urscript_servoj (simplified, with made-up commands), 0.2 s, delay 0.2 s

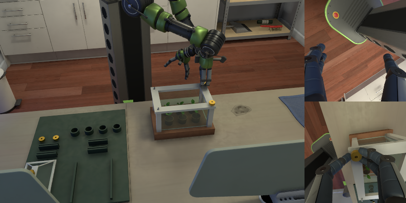R joints -28 28 51 32 -102 56, 495 60 925, 0 -2 -100, 89 -46 1, 15, tips 0 -16 145, 12 16 146, -12 15 147. L joints 34 -10 45 0 -95 0, 78 218 704, -28 -20 -94, -77 -53 34, 126, tips 0 75 145, 12 -74 147, -12 -74 147. Torso joints 825. Base. Camera 1252 -646 1640, -67 39 -63, 52 85 -3
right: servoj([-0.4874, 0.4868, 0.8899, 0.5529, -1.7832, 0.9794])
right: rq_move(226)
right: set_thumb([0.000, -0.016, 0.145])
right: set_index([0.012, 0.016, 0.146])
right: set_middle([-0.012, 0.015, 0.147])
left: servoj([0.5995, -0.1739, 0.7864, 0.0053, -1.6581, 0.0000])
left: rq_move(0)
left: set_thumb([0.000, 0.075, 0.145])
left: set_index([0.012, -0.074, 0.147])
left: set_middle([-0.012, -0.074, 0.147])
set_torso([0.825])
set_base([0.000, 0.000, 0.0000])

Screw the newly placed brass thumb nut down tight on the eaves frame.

right: servoj([-0.4667, 0.2577, 1.2362, 0.6722, -1.2834, 1.8011])
right: rq_move(255)
right: set_thumb([0.000, -0.005, 0.142])
right: set_index([0.012, 0.008, 0.143])
right: set_middle([-0.012, 0.006, 0.144])
left: servoj([0.5959, -0.1726, 0.7846, 0.0079, -1.6579, 0.0026])
